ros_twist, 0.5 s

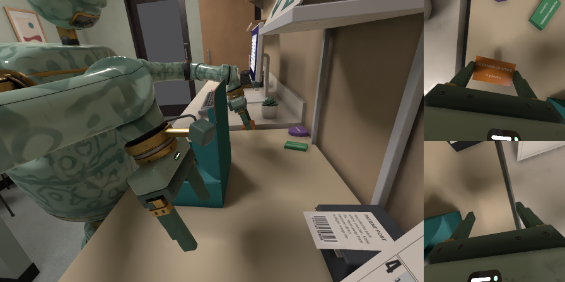R 417 -283 122, 34 -2 -94, -7 -100 0, 90. L 526 288 63, 35 -2 -94, -6 -100 0, 82. Base. Camera 491 -526 364, -14 90 -42, 99 11 -9

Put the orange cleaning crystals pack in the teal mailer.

right_twist: {linear: {x: 0.000, y: 0.000, z: 0.000}, angular: {x: 0.00, y: 0.00, z: 0.00}}
right_gripper: {position: 0.090}
left_twist: {linear: {x: -0.179, y: -0.132, z: 0.056}, angular: {x: 0.00, y: 0.00, z: 0.00}}
left_gripper: {position: 0.072}
cmd_vel: {linear: {x: 0.000, y: 0.000}, angular: {z: 0.000}}
